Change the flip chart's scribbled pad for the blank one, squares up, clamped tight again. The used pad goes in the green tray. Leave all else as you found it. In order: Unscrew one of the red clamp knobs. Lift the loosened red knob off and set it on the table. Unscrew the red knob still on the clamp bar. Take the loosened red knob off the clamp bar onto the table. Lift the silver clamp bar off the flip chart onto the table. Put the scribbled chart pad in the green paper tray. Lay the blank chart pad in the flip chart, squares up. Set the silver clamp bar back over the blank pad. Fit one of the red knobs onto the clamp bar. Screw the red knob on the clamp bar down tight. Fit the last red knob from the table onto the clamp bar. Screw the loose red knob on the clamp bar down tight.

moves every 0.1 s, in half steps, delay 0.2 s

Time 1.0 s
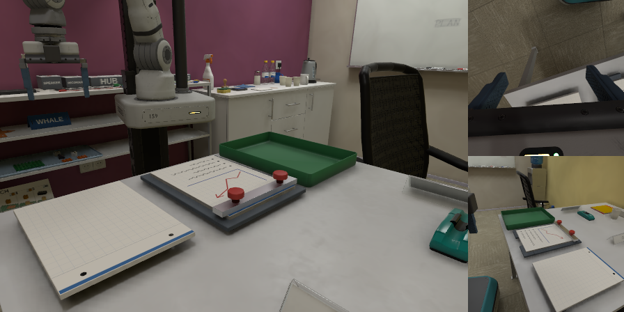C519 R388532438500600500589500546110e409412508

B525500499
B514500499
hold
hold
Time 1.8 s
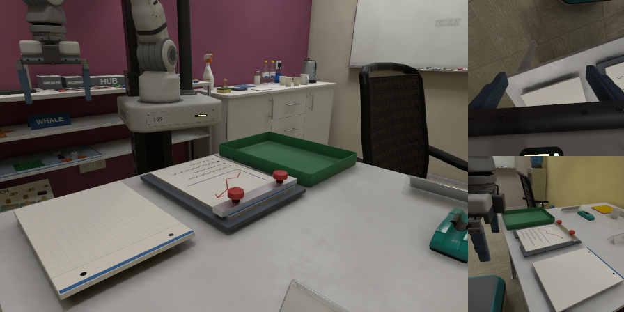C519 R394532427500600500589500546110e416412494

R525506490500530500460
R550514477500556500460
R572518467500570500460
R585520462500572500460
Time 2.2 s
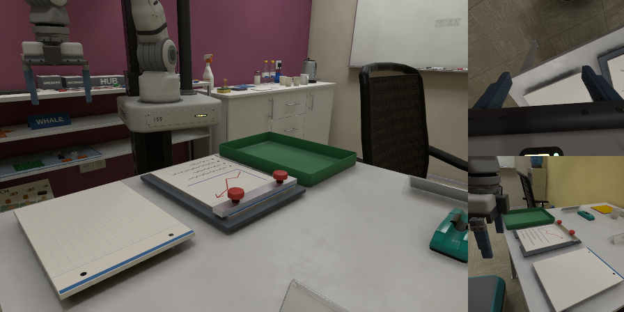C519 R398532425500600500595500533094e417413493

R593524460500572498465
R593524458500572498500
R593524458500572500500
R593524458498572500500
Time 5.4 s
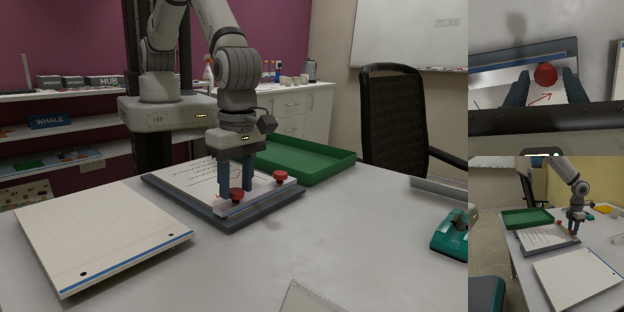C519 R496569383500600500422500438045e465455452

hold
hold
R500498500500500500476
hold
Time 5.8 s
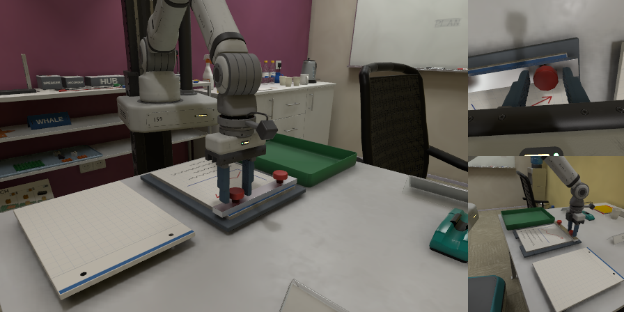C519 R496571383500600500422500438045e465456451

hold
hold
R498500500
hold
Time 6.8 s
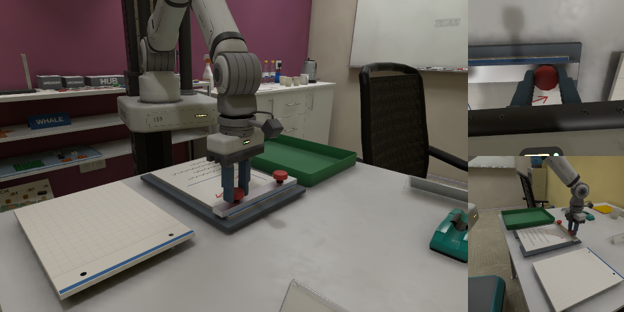C519 R496571383500600500440500420032e465456451

R498498500500380500500
R498498500500380500500
R498498500498378500500
R498498500498378500500
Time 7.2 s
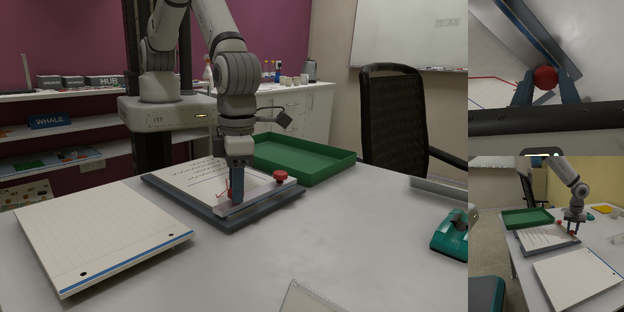C519 R496571384501600500523500403032e465456451

R498498500498380500500
R498498498498380500500
R498498498498380500500
R498498498498380500500
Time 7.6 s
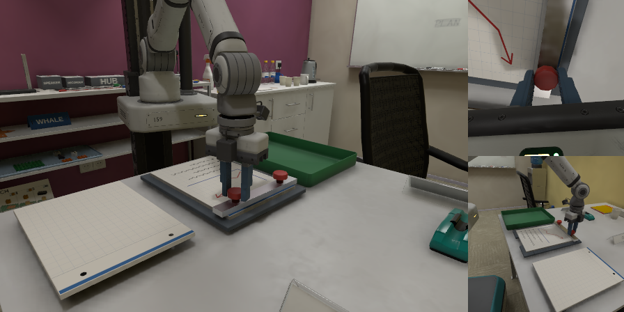C519 R496571384500600501591500458032e465456451

R500498498498378500500
R500498498498378500500
R500496498498380500500
R500496498500380500500
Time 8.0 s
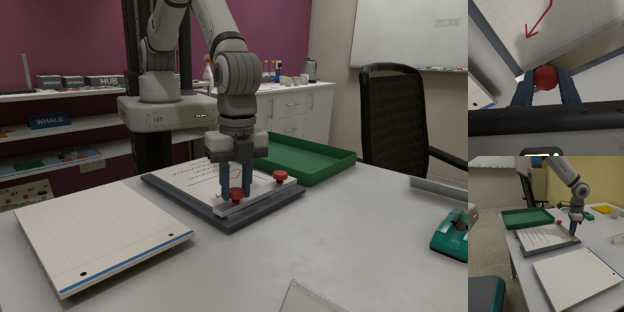C519 R496571384500600501589500545032e465456451

R500496498500380500500
R500496500498380500500
R500496500500380500500
R500496500500380500500
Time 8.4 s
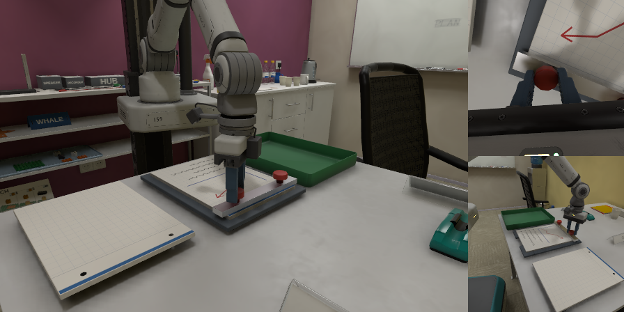C519 R496571384499600500521500598032e465456451

R500496500500380500500
R500496500500380500500
R500496500500380500500
R500496500500380500500
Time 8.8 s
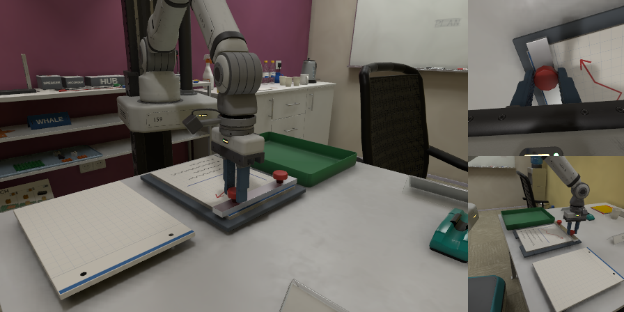C519 R496571383499600500436500577032e465456451

R500494500500380500500
R500494502500388500500
R500494502500428500500
hold
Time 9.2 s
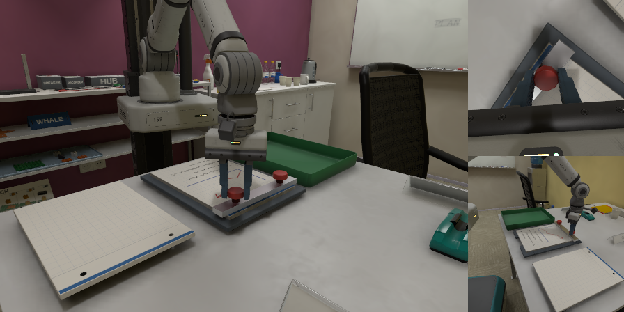C519 R496571383500600500400500499032e465456451

hold
hold
R498494502500500500510
R498494502500500500509
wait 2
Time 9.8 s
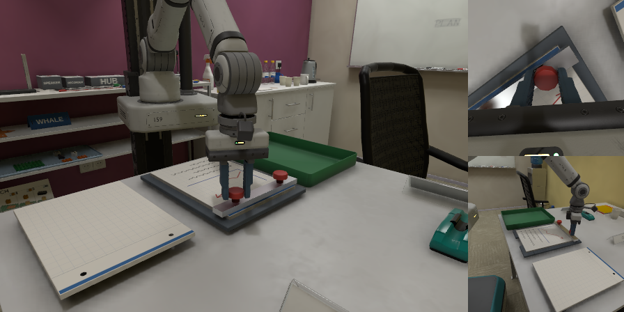C519 R496571383500600500402500478032e465456451

R500502500
hold
R500500500500526500500
R500500502500574500500
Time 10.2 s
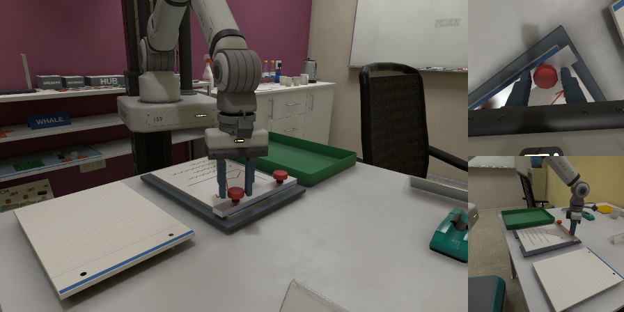C519 R496570383500600500402500478041e465455452

R500500502500608500500
R500500500500618500500
R500500500500620500500
R500500500500622500500
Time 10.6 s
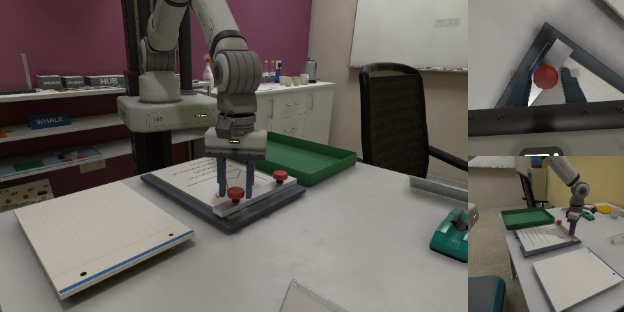C519 R496570384500600500403500525041e465455452

R500500500500620500500
R500500500500620500500
R500500502500620500500
R500500502500620500500
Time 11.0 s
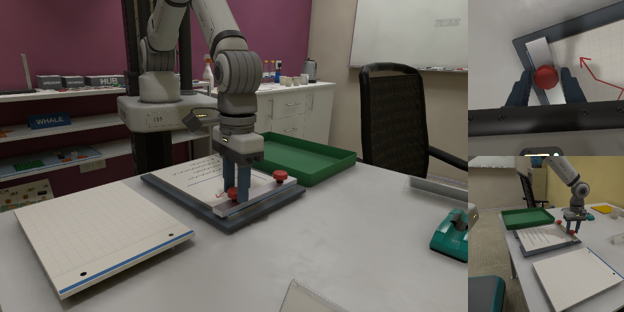C519 R496570383499600500459500591041e465456451

R500500500500620498500
R500500500500620498500
R498500500500620500500
R500500500500620500500
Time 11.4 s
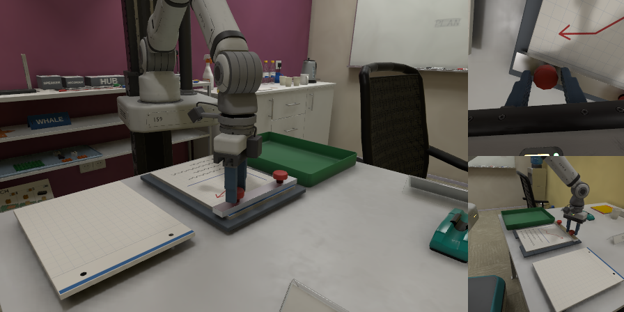C519 R496570384500600500546500589041e465456451

R500500500502620500500
R500500500502620498500
R500500500500620500500
R500498500500620500500
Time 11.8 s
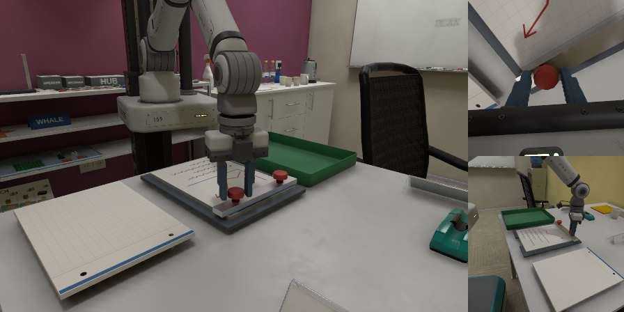C519 R496570384500600500598500520041e465456451

R500498500500620500500
R498500500500622500500
R500500502500620500500
R500500500500620500500
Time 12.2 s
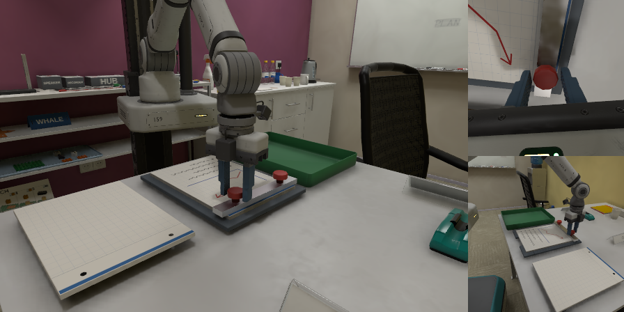C519 R496570383500600500576500435041e465456451

R500500500500594500481
R500500500500546500500
hold
hold
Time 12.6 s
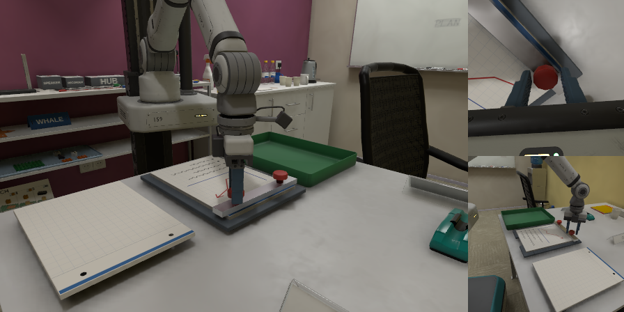C519 R496571383500600500504500400041e465456451

hold
hold
R500500500500474500500
R500500500500426500500
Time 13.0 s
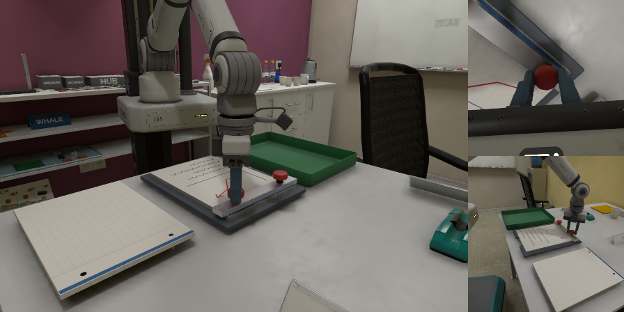C519 R496571384500600500499500400032e465456451

R500498500500392500500
R500498500500380500500
R500498500500380500500
R500498500500380500500
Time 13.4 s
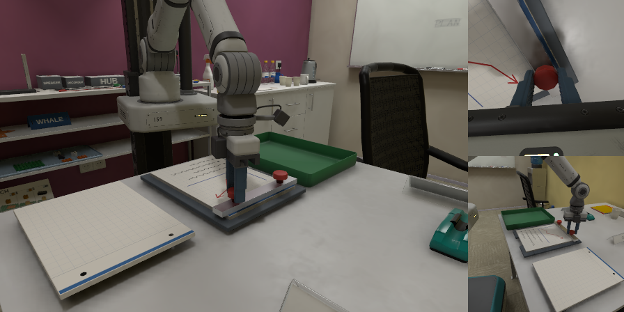C519 R496571384500600500544500410032e465456451

R500498500500380500500
R500498500500380500500
R500498500500378500500
R500498500500378500500
